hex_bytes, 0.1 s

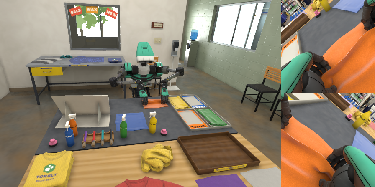R 78 789 1520, 9 100 -2, 35 -5 -94, 38, tips 16 22 124, 21 74 125, 4 75 126, -12 75 122, -28 77 109. L 258 790 1563, -7 100 -4, -4 4 100, 38, tips 15 -22 124, 21 -76 126, 4 -75 126, -13 -75 122, -28 -77 109. Base. Camera 806, 2 41 91, 100 -4 0

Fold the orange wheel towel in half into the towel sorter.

800800800800800800C8080D8807E88007C78008007D5802800800800800800800800800800800800800A908017727E77FC8377F48018117F480082880080082B800800800800
